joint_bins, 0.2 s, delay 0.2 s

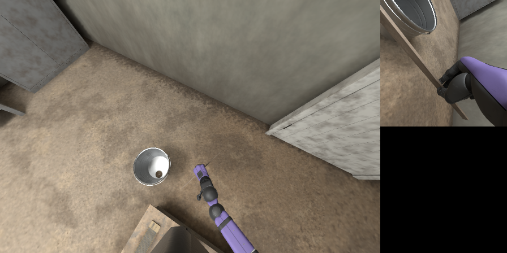R joints 11 -33 99 17 -26 -26, 205 -121 170, -6 -39 -92, 99 -10 -3, 0, tips 14 39 122, 24 54 121, 6 54 122, -8 29 64, -17 31 57. Torso joints 23. Base. Camera 237 -42 1080, 24 -27 -93, -74 -67 0

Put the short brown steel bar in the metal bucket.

123 136 124 118 129 151 0 128 128 128 128 128 128 128 128 128 128 128 128 128 128 128 128 128 128 128
